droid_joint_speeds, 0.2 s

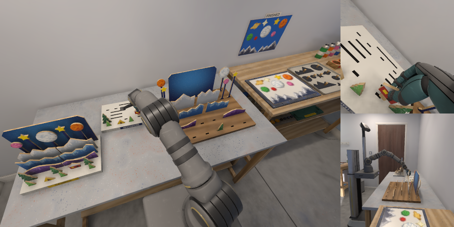R joints -21 55 -12 72 -8 19 27, 655 127 93, 0 0 -100, 100 -6 0, 2, tips 13 32 104, 17 47 105, 3 46 105. Torso joints 591. Base. Head -18 49. Camera 15 135 760, 62 -20 -75, -31 -95 0

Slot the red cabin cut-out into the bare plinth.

[0.01, 0.14, 0.01, -0.16, 0.01, 0.01, 0.01, 1.00, 0.000, 0.000, 0.000, 0.000, 0.000, 0.000, 0.000, 0.000, 0.000, 0.000, 0.000, 0.000, 0.00, 0.00, 0.00]
